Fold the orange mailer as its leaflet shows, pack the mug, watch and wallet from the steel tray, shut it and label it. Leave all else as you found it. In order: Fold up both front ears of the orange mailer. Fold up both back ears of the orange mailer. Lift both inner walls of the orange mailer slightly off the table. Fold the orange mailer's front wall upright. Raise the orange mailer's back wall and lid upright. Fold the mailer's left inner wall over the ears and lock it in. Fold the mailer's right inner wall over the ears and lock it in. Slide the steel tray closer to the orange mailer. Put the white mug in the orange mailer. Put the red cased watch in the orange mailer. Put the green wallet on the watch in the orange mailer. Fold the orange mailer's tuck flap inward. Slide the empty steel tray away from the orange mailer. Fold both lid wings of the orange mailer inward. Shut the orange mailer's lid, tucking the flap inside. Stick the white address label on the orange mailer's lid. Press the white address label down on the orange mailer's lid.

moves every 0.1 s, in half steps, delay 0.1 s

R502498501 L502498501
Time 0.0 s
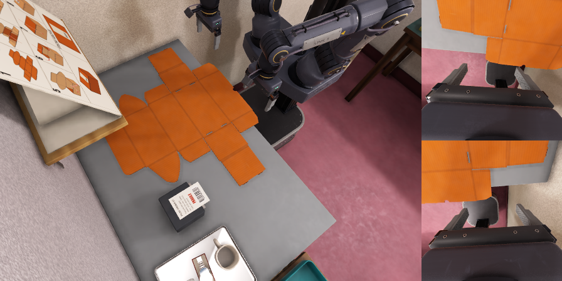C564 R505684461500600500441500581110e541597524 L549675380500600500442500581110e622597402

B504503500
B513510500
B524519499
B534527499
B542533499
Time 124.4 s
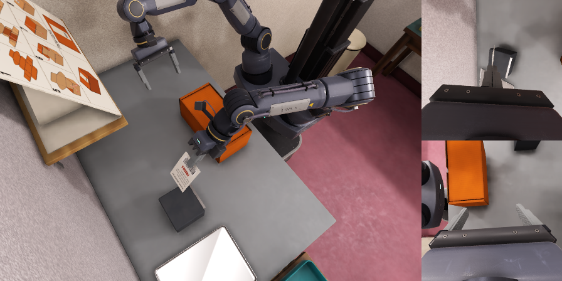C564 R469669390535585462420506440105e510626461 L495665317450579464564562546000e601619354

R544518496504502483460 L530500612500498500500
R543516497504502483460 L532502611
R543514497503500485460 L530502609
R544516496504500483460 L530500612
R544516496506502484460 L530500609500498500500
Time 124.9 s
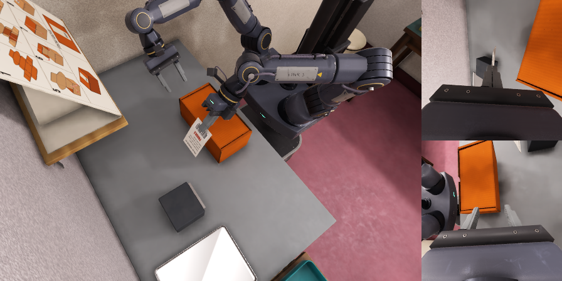C564 R480674388548580464422521441043e511625462 L503665347450579464564562546000e610613363

R544516496506502484460 L532500611
R544514496503500485471 L530502612501498498500
R544516496504500483500 L529502611
R534512496503502488500 L524500586
R517506500 L514500541
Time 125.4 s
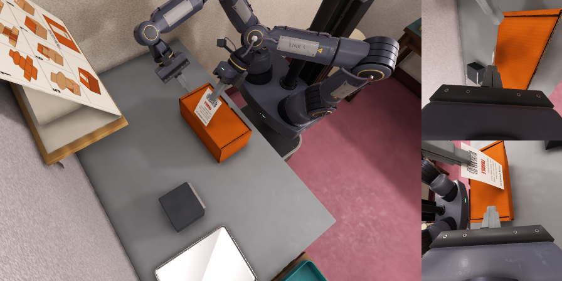C564 R491678387558574467425534444000e512624462 L510666375451579463563562547000e612611369

R506500499
L500500500
hold
hold
L490500491
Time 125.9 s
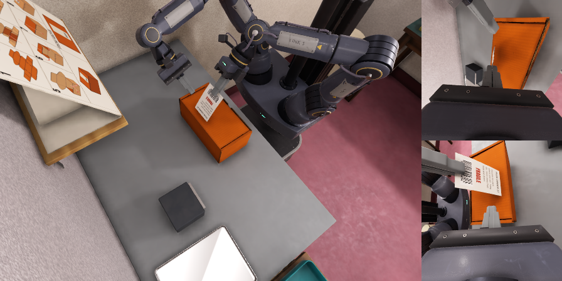C564 R492678387558574467425534444000e512624462 L511666376451579463563561547000e612611369

L480504484
L498516496
L523526516
L535534526
L532540524
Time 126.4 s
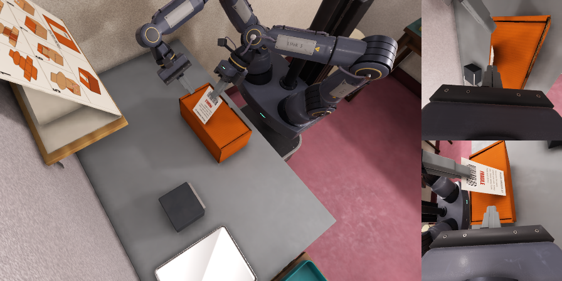C564 R492678387558574467425534444000e512624462 L512671377451579463563561547000e612611369

L525544520
R505500496 L519544515
R525508471 L514538512
R547518440 L510532507
R561526423 L506528502
